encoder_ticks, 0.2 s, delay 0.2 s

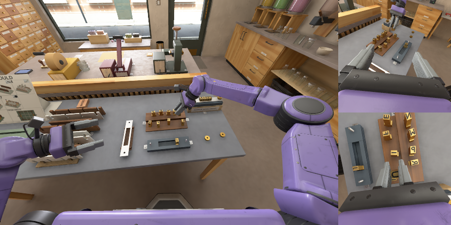R joints 104 31 68 80 111 70 -79, 571 -52 967, -4 50 -87, 100 9 1, 21. L joints 141 139 56 142 98 80 -70, 355 270 1087, 50 -81 -30, -85 -52 -3, 94. Torso joints 744. Base. Camera 129 -1 1458, 66 -1 -75, -1 -100 0
3229,2396,2821,2958,3312,2848,1149,21,3647,3629,2686,3662,3168,2954,1249,94,744,0,0,2048

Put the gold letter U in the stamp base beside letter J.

3298,2480,2799,3252,3262,2726,1387,0,3647,3628,2686,3662,3167,2954,1250,94,744,0,0,2048
